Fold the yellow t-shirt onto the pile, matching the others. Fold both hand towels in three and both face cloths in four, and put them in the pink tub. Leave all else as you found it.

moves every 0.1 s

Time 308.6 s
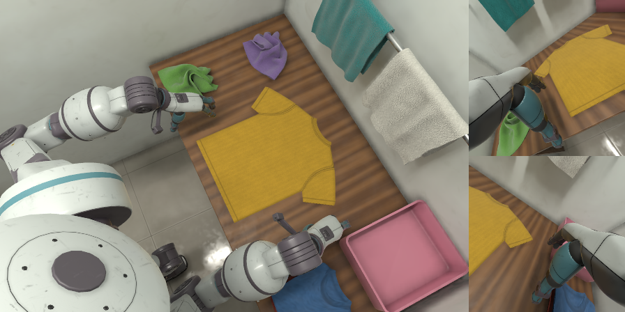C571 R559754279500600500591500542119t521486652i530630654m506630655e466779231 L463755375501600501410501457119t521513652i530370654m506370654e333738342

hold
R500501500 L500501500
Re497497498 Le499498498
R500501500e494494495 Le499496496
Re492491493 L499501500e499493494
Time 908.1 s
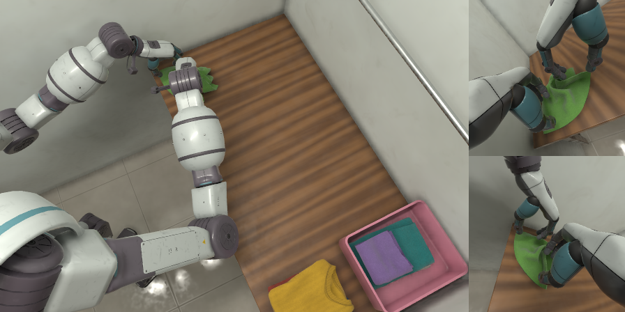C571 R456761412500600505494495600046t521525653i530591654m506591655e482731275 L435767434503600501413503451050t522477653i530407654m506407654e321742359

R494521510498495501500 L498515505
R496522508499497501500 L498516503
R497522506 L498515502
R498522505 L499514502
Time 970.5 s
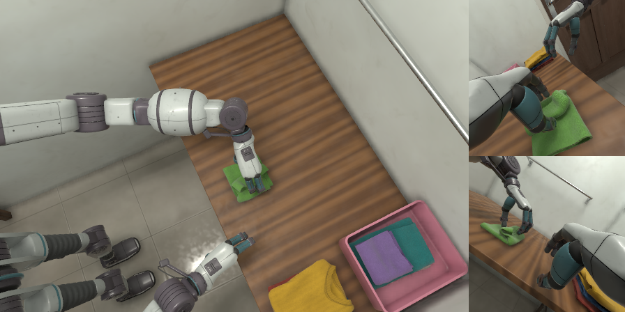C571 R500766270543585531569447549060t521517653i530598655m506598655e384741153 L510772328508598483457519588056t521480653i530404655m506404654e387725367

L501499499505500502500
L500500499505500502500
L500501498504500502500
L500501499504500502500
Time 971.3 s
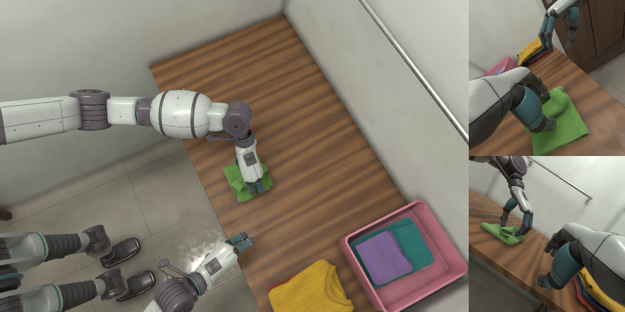C571 R500766270543585531569447549060t521517653i530598655m506598655e384741153 L510773328503600495456506590056t521480653i530404655m506404654e390723368

L497501507
L497501508501500501500
L496501509501500501500
L496501508
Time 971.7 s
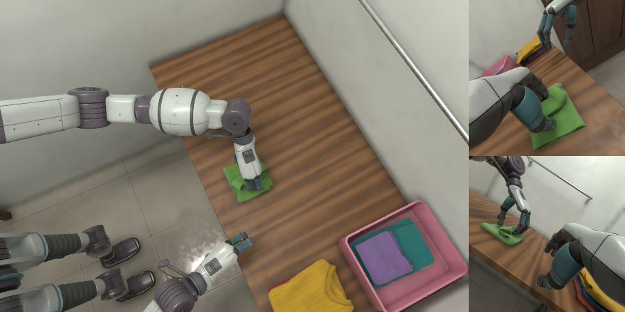C571 R500766270543585531569447549060t521517653i530598655m506598655e384741153 L508774332501600497457504590056t521480653i530404655m506404654e389722369

L496500508
L496500508
L496500508
L496500508
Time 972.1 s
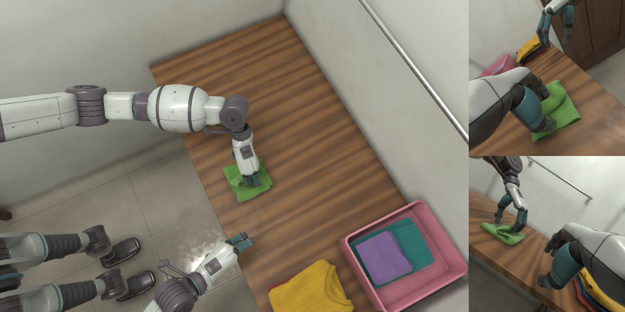C571 R500766270543585531569447549060t521517653i530598655m506598655e384741153 L507773335502600497457504590056t521480653i530404655m506404654e387722371

L496500508
L497500507
L498500504
hold
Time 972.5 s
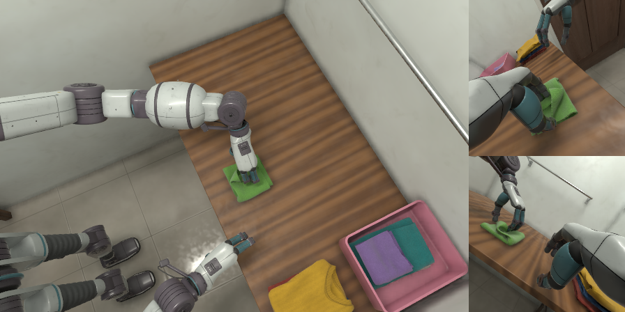C571 R500766270543585531569447549060t521517653i530598655m506598655e384741153 L505773338501600497457504590056t521480653i530404655m506404654e386722372

L500500500
hold
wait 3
L498500502
L497500505
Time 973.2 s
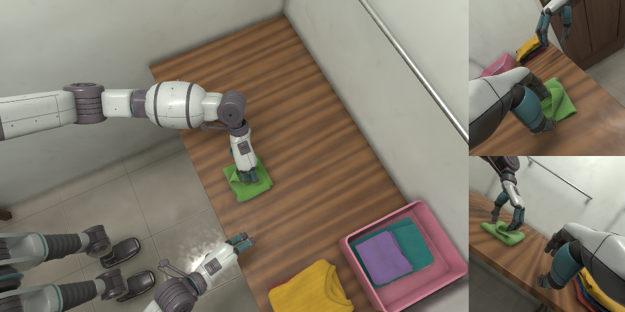C571 R500766270543585531569447549060t521517653i530598655m506598655e384741153 L505773338501600497457503590056t521480653i530404655m506404654e386722372

L496500506
L496500505
L495500505
L495500505
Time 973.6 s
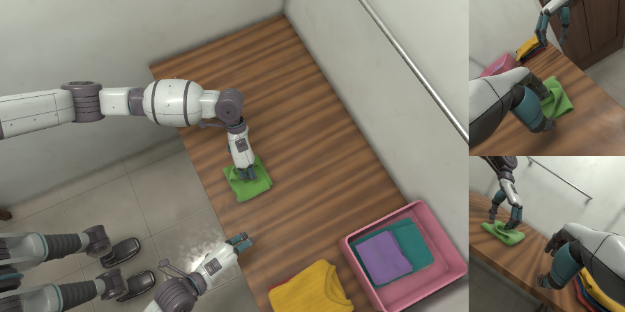C571 R500766270543585531569447549060t521517653i530598655m506598655e384741153 L503773341501600497457503590056t521480653i530404655m506404654e384722374

L495500505
L495500504
L495500504
L495500504
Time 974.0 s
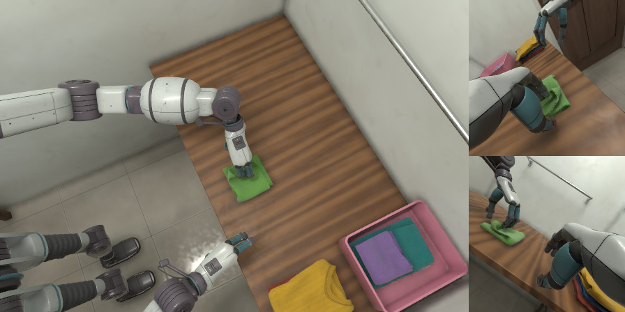C571 R500766270543585531569447549060t521517653i530598655m506598655e384741153 L501773343502600497457503590056t521480653i530404655m506404654e382722375

L494500503
L494499503
hold
hold
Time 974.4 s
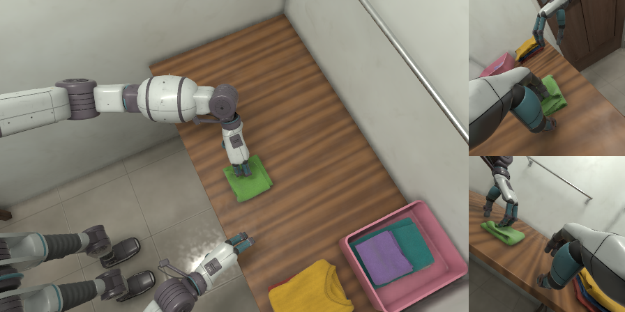C571 R500766270543585531569447549060t521517653i530598655m506598655e384741153 L499773344501600497457503590056t521480653i530404655m506404654e380722376

hold
L500500500
hold
L499500502e499497504
L497500506
L496500510
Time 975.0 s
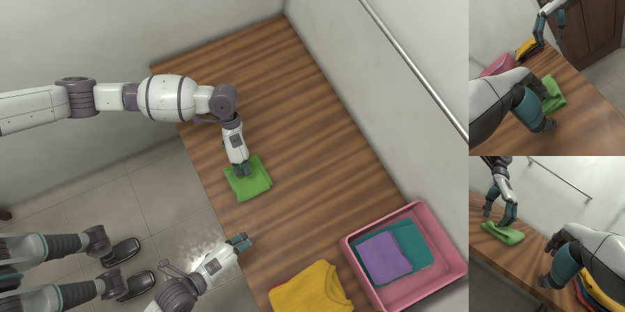C571 R500766270543585531569447549060t521517653i530598655m506598655e384741153 L498773344501600497457503590056t521480653i530404655m506404654e379721378

L495500510
L495499510
L495497510
L496496509
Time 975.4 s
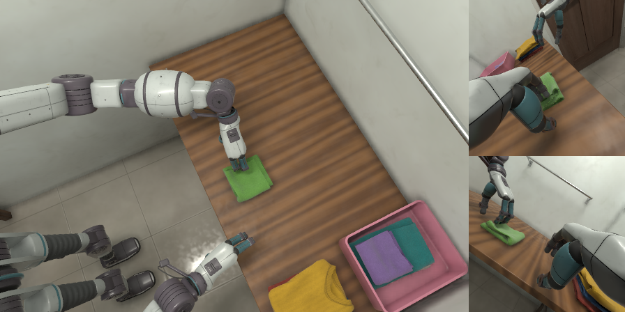C571 R500766270543585531569447549060t521517653i530598655m506598655e384741153 L496772349502600497457503590056t521480653i530404655m506404654e377721379

L497494507
L497492506499500500500
L497491505
L497490505499500499500
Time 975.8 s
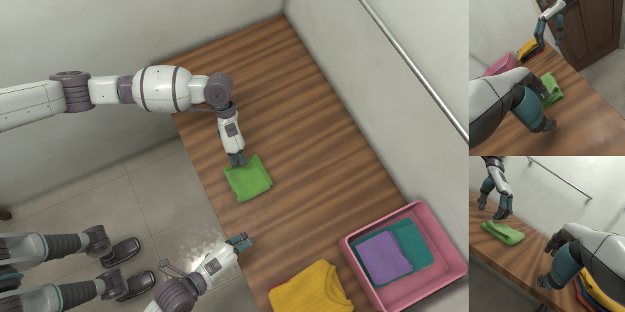C571 R500766270543585531569447549060t521517653i530598655m506598655e384741153 L495769352502600496457504590056t521480653i530404655m506404654e376720381

L497490505499500499500
L497490505
L497490504498500500500
L497490504497500499500
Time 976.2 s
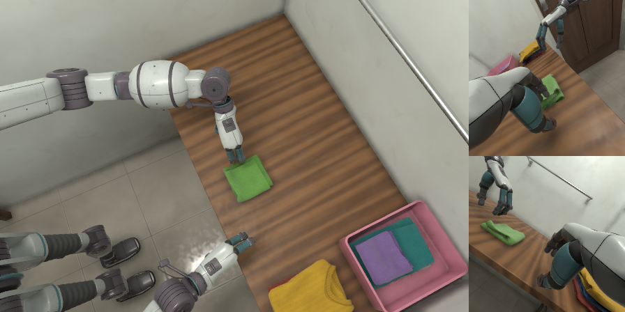C571 R500766270543585531569447549060t521517653i530598655m506598655e384741153 L494765354503600494457506590056t521480653i530404655m506404654e374719383

L496491505
L496491505498500499500
L496490504
L496493503498500500500
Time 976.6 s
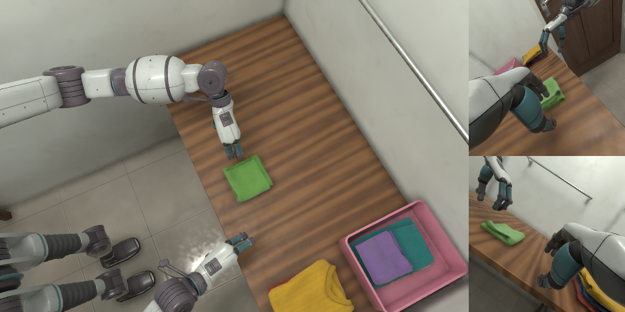C571 R500766270543585531569447549060t521517653i530598655m506598655e384741153 L492761355505600492457510590056t521480653i530404655m506404654e372718385

L498497501499500500500
hold
hold
hold
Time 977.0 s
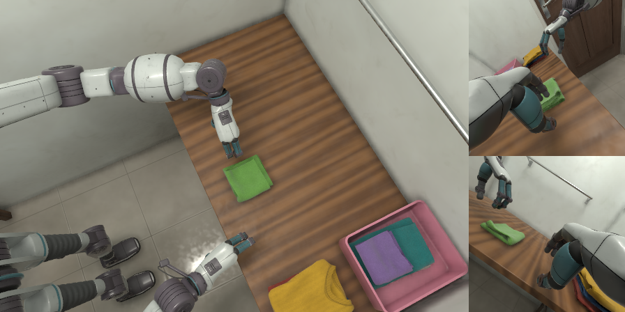C571 R500766270543585531569447549060t521517653i530598655m506598655e384741153 L492760356505599491457510590056t521480653i530404655m506404654e371718385

R500498506 L503498503499497499500t500502500i500498500m500498500
R499497511499501502500 L506496506497493498500
R499497514498501503500 L507495508496491497500
R499497514498501503500 L507496509496490496500
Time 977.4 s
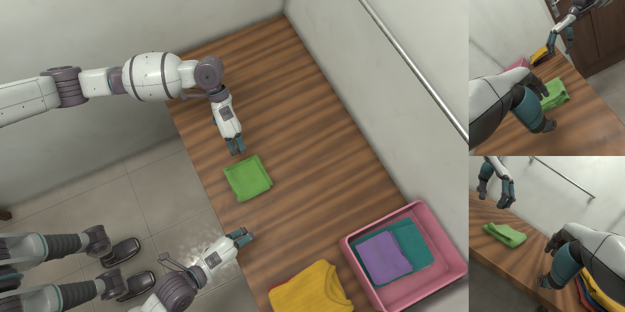C571 R499765274541587529571450549060t521517653i530598655m506598655e386743156 L494758358509599487449515584060t521482653i530402655m506402654e370719385

R499496514498501502500 L507495508497490496500
R499496514498501502500 L507495508497490496500
R499496515498502502500 L507495507497490496500
R500497515498502503500 L506496508496490496500
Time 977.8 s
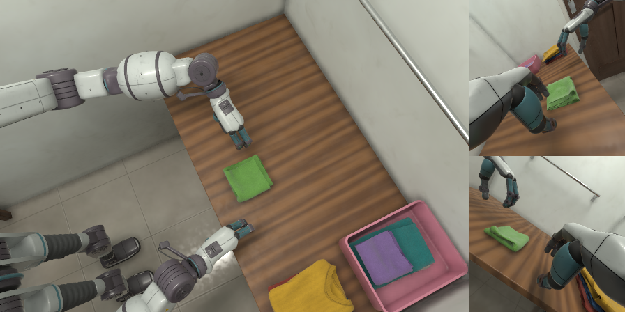C571 R499764280539589525574454549060t521517653i530598655m506598655e388746163 L497756361516597484438522575060t521482653i530402655m506402654e366721384

R500497516498501503500 L506496509496490496500
R499497516498501503500 L505497509496489496500
R499498516498501503500 L504496508496489496500
R499498517498501503500 L503496507496489496500
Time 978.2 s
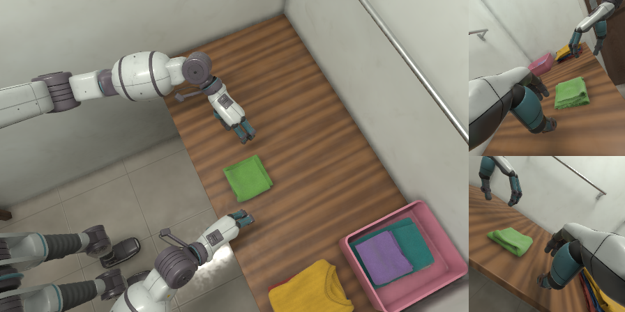C571 R498763287535591522577458549060t521517653i530598655m506598655e391749171 L500754365524595481428530563060t521482653i530402655m506402654e361724383

R499498517498502503500 L502496507496489496500
R500499518498502503500e508506521 L501497507496488496500
R500499518498501503500 L499497507497488495500
R500499518498501504500 L498498506497488495500
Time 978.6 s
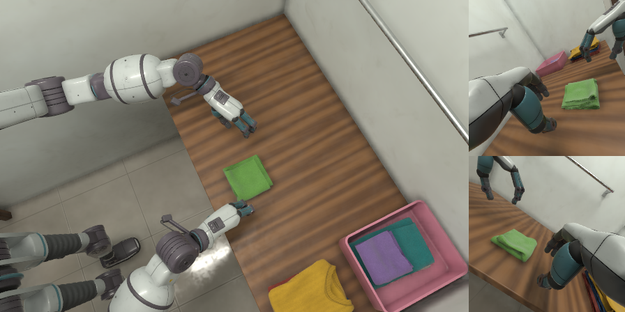C571 R498763293532593519579463548060t521517653i530598655m506598655e394751180 L500753368531593481421537550060t521482653i530402655m506402654e355727381

R500499519498502504500 L497498504498487496500
R501499520497502504500 L497498504499486497500
R501500521497501504500 L497498504500486498500
R502500521498501504500 L497498504500487498500
